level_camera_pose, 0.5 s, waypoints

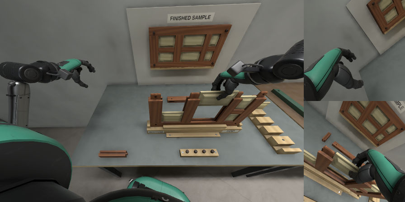R 261 288 301, -2 100 1, -7 -1 100, 12, tips 17 35 124, 22 63 124, 4 62 123, -10 40 66, -21 39 60. L -312 265 418, 7 90 42, -16 43 -89, 69, tips 15 -5 124, 24 -89 125, 6 -89 125, -10 -40 66, -22 -39 60. Base. Head 18 41. Camera 1325, -2 72 69, 100 3 0
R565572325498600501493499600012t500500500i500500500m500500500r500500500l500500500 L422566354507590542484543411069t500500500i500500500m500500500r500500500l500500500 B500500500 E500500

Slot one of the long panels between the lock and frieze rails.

R565594325498600501493499600000t502524490i499489496m501490496 L422566354507590542484543411070 E499500
